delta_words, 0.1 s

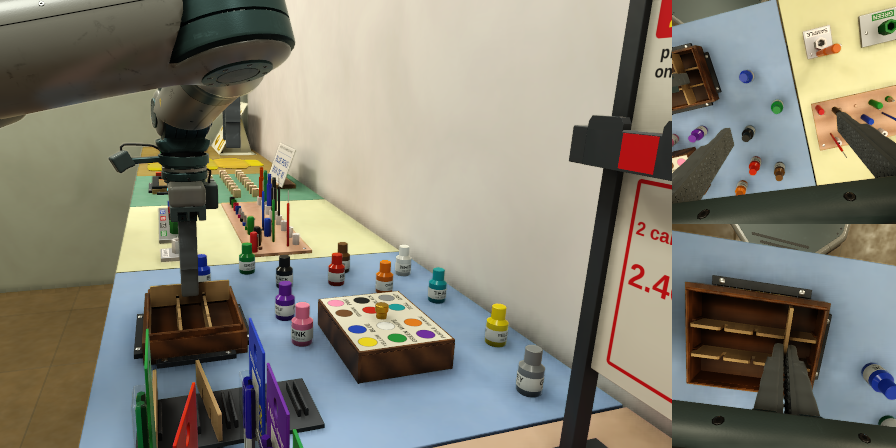R -214 298 745, 0 100 0, -31 0 95, 3. L -192 94 981, 0 100 0, -24 0 97, 128. Base. Camera 353, 1 25 97, 100 -3 0

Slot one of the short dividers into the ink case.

R down 23 away 1 close 3 L right 0 tipaway 0
